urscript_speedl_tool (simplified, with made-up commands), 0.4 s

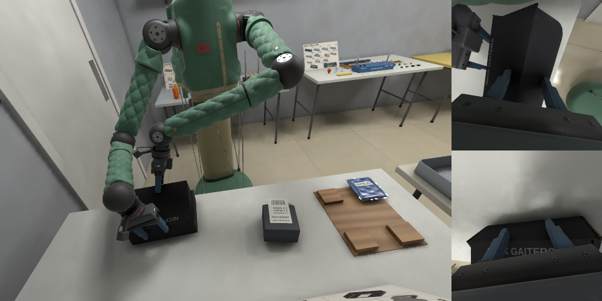R -308 643 426, 24 97 4, -96 24 -17, 70. L -311 558 579, -20 93 -31, -16 28 95, 59. Base. Camera 709, -5 58 82, 100 8 0

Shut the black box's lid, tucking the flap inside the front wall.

right: speedl(in_tool([0.000, 0.000, 0.000, 0.00, 0.00, 0.00]), a=5)
right: rq_move(93)
left: speedl(in_tool([-0.007, -0.021, 0.017, 0.42, 0.00, 0.11]), a=5)
left: rq_move(154)
set_base([0.000, 0.000, 0.000])
